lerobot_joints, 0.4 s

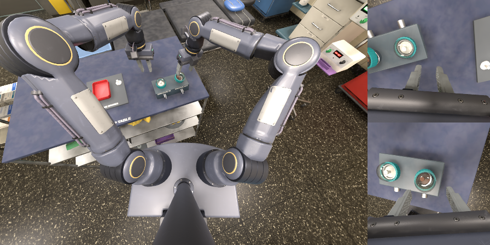R joints 6 52 52 76 -47 74 -164, 532 1 131, 4 25 -97, 56 -81 -18, 70. L joints -9 32 -1 79 -20 73 15, 527 197 144, 0 0 -100, -1 100 0, 30. Torso joints 506. Base. Camera 32 1 616, 39 0 -92, 1 -100 0
{"right_j1.pos": 5.5, "right_j2.pos": 51.5, "right_j3.pos": 52.1, "right_j4.pos": 76.2, "right_j5.pos": -46.6, "right_j6.pos": 73.8, "right_j7.pos": -164.1, "right_grip.pos": 64, "left_j1.pos": -9.4, "left_j2.pos": 31.7, "left_j3.pos": -1.3, "left_j4.pos": 78.8, "left_j5.pos": -20.1, "left_j6.pos": 73.5, "left_j7.pos": 15.1, "left_grip.pos": 27, "t1.pos": 506.3, "forward.pos": 0.0, "left.pos": 0.0, "turn_left.pos": 0.0}

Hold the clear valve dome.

{"right_j1.pos": 7.5, "right_j2.pos": 52.3, "right_j3.pos": 53.8, "right_j4.pos": 77.1, "right_j5.pos": -45.6, "right_j6.pos": 70.1, "right_j7.pos": -165.8, "right_grip.pos": 64, "left_j1.pos": -9.4, "left_j2.pos": 31.7, "left_j3.pos": -1.3, "left_j4.pos": 78.8, "left_j5.pos": -20.1, "left_j6.pos": 73.5, "left_j7.pos": 15.1, "left_grip.pos": 27, "t1.pos": 506.3, "forward.pos": -0.2, "left.pos": -0.1, "turn_left.pos": 0.0}
